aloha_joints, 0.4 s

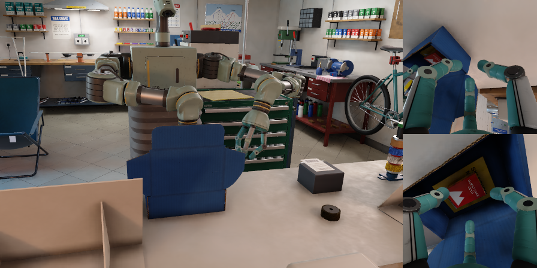R joints 86 8 -95 80 119 -101 73, 526 16 957, 0 0 -100, 86 50 0, 75, tips 0 -45 146, 39 22 146, -40 23 146. L joints 73 57 -73 111 109 -83 -17, 507 222 1003, 22 -37 -90, 9 93 -36, 30, tips 0 23 147, 20 -12 146, -20 -12 147. Torso joints 426. Base. Camera 1458 -171 1393, -92 23 -30, 23 97 2
[1.282, 0.996, -1.278, 1.938, 1.909, -1.457, -0.290, 0.21, 0.000, 0.023, 0.147, 0.020, -0.012, 0.146, -0.020, -0.012, 0.147, 1.507, 0.144, -1.651, 1.390, 2.069, -1.766, 1.270, 0.53, 0.000, -0.045, 0.146, 0.039, 0.022, 0.146, -0.040, 0.023, 0.146, 0.426, 0.000, 0.000, 0.000]

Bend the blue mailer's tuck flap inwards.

[1.344, 0.855, -1.209, 1.573, 2.226, -1.586, -0.706, 0.21, 0.000, 0.023, 0.147, 0.020, -0.012, 0.146, -0.020, -0.012, 0.147, 1.553, 0.421, -1.547, 1.754, 2.023, -1.676, 1.257, 0.36, 0.000, -0.033, 0.146, 0.029, 0.016, 0.146, -0.030, 0.017, 0.146, 0.426, 0.000, 0.000, 0.000]
